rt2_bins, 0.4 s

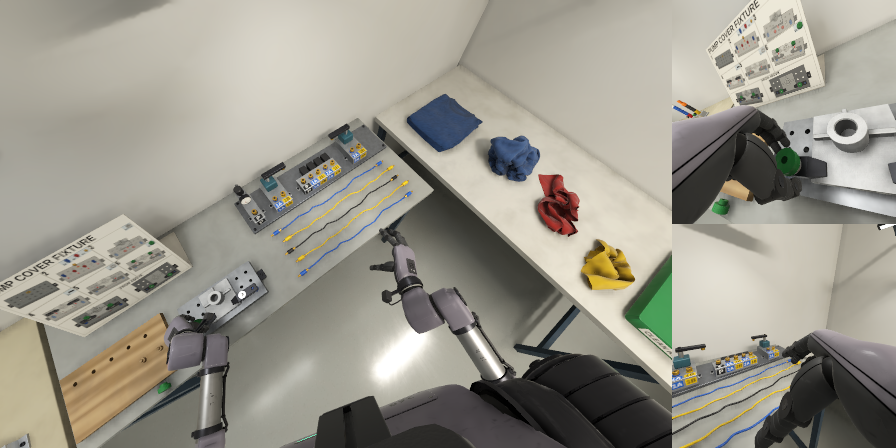R 342 -197 1090, 57 32 -75, 75 -57 33, 96, tips 15 -12 123, 26 105 124, 5 106 125, -16 106 122, -40 102 103. L 312 438 941, 0 -1 -100, -60 -80 1, 45, tips 15 -17 124, 23 -77 125, 5 -76 126, -11 -40 66, -27 -37 60. Base. Camera 213 -17 1765, 35 -11 -93, -30 -95 0

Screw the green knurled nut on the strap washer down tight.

0 128 128 128 128 128 128 0 128 128 128 128 128 128 128 128 128 128 128 128 128 128 128 129 128 128 129 130 255 164 128 124 127 128 132 128 128 133 128 128 128 128 128 128 128 128 128 128
